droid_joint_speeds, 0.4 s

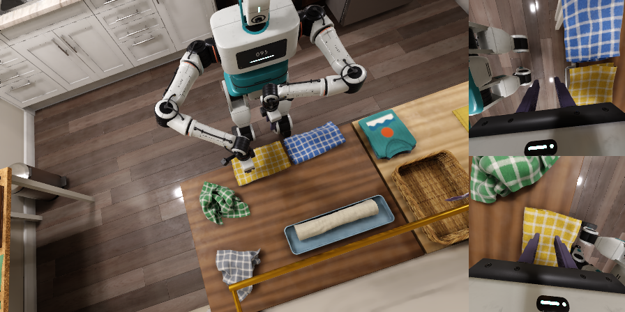R joints 99 36 -113 97 95 -72 -38, 476 -178 847, 0 0 -100, -99 -12 0, 39. L joints 88 12 -95 115 86 -86 20, 306 -10 872, 0 0 -100, 99 11 0, 40. Torso joints 341. Base. Camera 849 -168 1976, -36 -5 -93, 23 96 -14

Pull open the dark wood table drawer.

[-0.01, -0.01, 0.00, -0.03, 0.01, 0.00, -0.02, 0.69, -0.01, 0.00, 0.00, -0.02, 0.00, 0.00, -0.03, 0.68, 0.000, -0.226, -0.007, 0.154]
